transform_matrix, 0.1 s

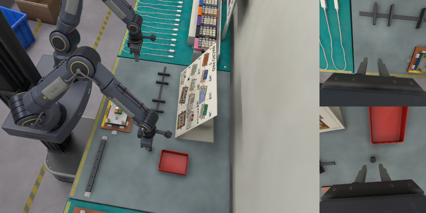R 534 -167 866, -1 0 -100, 0 -100 0, 36. L 386 300 927, 0 0 -100, 0 -100 0, 30. Base. Camera 636 -608 1912, -7 53 -85, 99 16 2
right matrix: 1.000 0.004 -0.006 0.534 0.004 -1.000 0.000 -0.167 -0.006 0.000 -1.000 0.866; gripper: 0.036
left matrix: 1.000 -0.004 0.004 0.386 -0.004 -1.000 -0.001 0.300 0.004 0.001 -1.000 0.927; gripper: 0.030
base: 0.000 0.000 0.000

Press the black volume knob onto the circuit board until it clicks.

right matrix: 1.000 0.003 0.000 0.538 0.003 -1.000 0.000 -0.169 0.000 0.000 -1.000 0.851
